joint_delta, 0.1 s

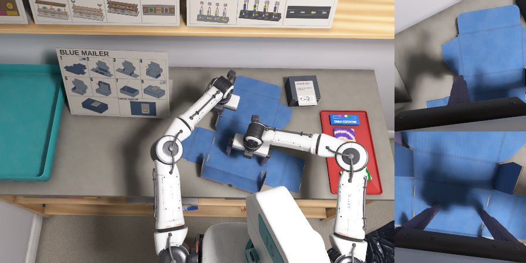R joints 110 7 -117 88 112 -68 87, 450 -2 815, 0 0 -100, -26 -96 0, 128. L joints 103 11 -112 53 109 -75 23, 633 104 858, 14 -4 -99, -26 -96 0, 0. Torso joints 258. Base. Camera 8 183 2127, 39 1 -92, 4 -100 1

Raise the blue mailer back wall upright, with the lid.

R487496490498492512502501 L520524503550496497523501 T499 B500500500
